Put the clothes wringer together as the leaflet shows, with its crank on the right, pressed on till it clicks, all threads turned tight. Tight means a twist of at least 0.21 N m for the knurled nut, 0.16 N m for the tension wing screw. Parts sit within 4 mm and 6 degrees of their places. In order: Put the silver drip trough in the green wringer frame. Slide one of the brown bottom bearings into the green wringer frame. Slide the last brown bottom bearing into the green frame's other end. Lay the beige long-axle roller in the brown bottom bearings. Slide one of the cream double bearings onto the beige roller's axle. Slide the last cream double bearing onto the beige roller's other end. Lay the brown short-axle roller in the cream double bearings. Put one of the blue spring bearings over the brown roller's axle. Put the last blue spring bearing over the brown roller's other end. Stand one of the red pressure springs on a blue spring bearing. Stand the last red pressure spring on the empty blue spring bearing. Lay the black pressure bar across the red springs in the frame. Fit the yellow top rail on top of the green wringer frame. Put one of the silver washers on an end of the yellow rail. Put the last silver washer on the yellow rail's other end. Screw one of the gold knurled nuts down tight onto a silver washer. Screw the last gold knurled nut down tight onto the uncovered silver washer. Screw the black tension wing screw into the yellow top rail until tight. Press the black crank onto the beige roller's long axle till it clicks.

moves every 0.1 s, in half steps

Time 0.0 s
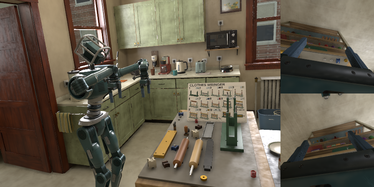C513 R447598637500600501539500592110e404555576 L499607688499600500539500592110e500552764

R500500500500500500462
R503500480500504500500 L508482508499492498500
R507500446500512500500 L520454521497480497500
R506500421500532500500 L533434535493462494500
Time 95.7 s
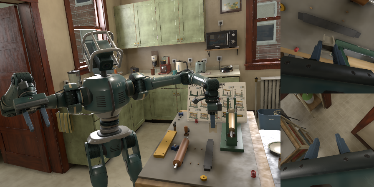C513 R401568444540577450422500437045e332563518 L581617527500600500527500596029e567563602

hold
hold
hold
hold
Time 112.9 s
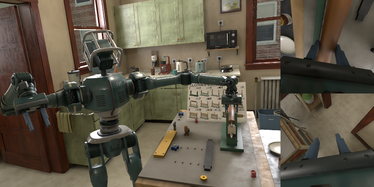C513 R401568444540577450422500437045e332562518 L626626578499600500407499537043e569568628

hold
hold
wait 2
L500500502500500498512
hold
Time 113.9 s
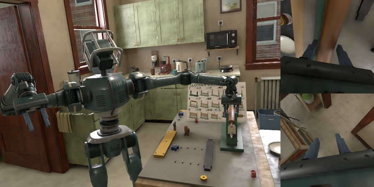C513 R401568444540577450422500437045e332562518 L626625579500600500407500537055e569568628

L498430500500500502500
L498408500
L498398500
L499394498
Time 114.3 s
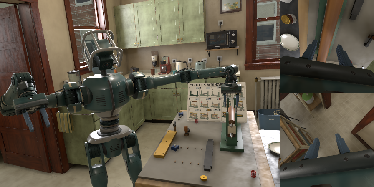C513 R401568444540577450422500437045e332562518 L625606578499600500407500537055e569564626

L475412492
L432444482e495488532
L401476476
L383498472
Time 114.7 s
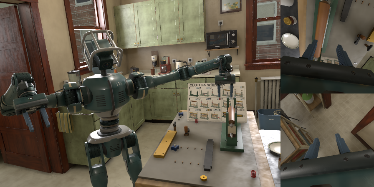C513 R401568444540577450422500437045e332562518 L613593575500600500407500537055e568562631

L380516469500504502500
L380534469500508502500
L384548470500510502500
L386558471500512502500
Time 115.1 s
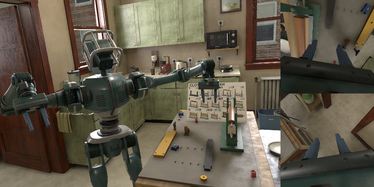C513 R401568444540577450422500437045e332562518 L587599569501600500409501542055e567566638

L388564471500514502500
L390566472500516502500
L390566472500516502500
L390566472500514502500
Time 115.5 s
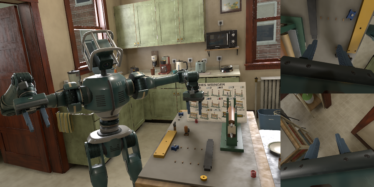C513 R401568444540577450422500437045e332562518 L563612563501600500414501551055e567568637

L393568475500514502500e506494466
L401572476500512502500e508494457
L413576477500510502500e508500448
L426578482e505504444
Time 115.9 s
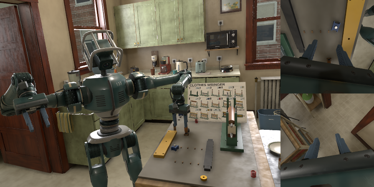C513 R401568444540577450422500437045e332562518 L542628558501600500419501559055e569567628

L444566487500504502500
L465546492
L482526498500502502500
L492510500
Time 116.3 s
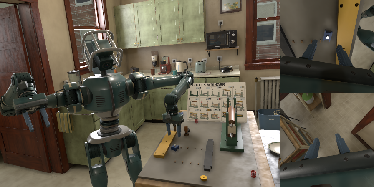C513 R401568444540577450422500437045e332562518 L534638556500600500420500561055e569568620

L498502500
hold
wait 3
L502502500
hold
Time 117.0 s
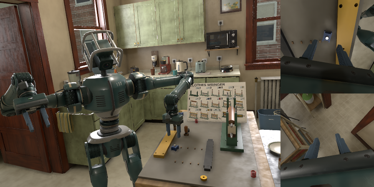C513 R401568444540577450422500437045e332562518 L534639556500600500420500561055e569568620

L502500500
hold
hold
L500510500500500500492
L500522502
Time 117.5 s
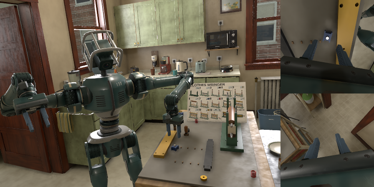C513 R401568444540577450422500437045e332562518 L534640556500600500420500561049e569568620

L500530502500500500492
L500532500
L500534500500500500492
L500534500
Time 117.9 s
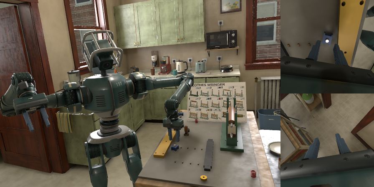C513 R401568444540577450422500437045e332562518 L534646556500600500420500561037e569570619

L500534500
L500530500
L500522500
L500514500
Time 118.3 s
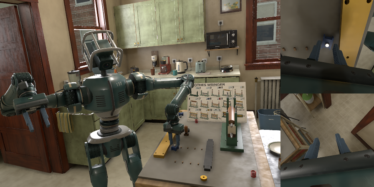C513 R401568444540577450422500437045e332562518 L534653556500600501420500560033e569572617

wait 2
L500500500
hold
L500500500500500500497
hold
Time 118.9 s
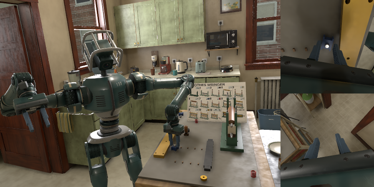C513 R401568444540577450422500437045e332562518 L534654556500600500420500561033e569573617

L500500500500500500497
L500500500500500500497
hold
L500500500500500500497
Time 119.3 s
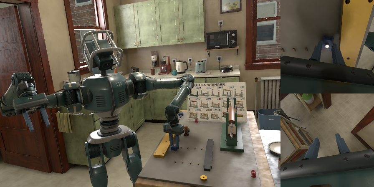C513 R401568444540577450422500437045e332562518 L534654556500600500420500561027e569573617

hold
L500500500500500500497
hold
L500500500500500500497
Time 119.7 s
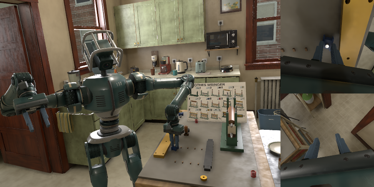C513 R401568444540577450422500437045e332562518 L534654556500600500420500560021e569573617

hold
L500500500500500500497
hold
L500500500500500500497
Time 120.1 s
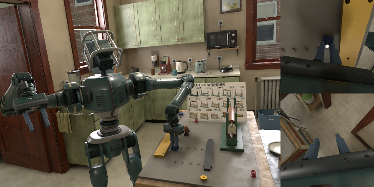C513 R401568444540577450422500437045e332562518 L534654556500600500420500560015e569573617

hold
L500500500500500500497
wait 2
L500498500
L500486500
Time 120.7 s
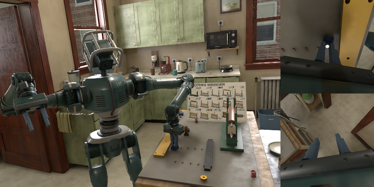C513 R401568444540577450422500437045e332562518 L534653556500600501420500560012e569573617

L502468500
L511438498500494500500e499478520
L523412497500488500500e499470531
L541394493500478500500
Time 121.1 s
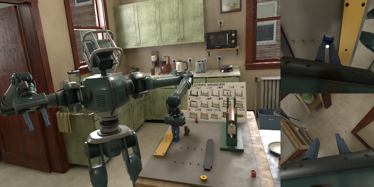C513 R401568444540577450422500437045e332562518 L537638556500600500417500555012e569568621

L555390493502466500500
L575396489500448500500
L590408486500434500500
L596416486500428500500
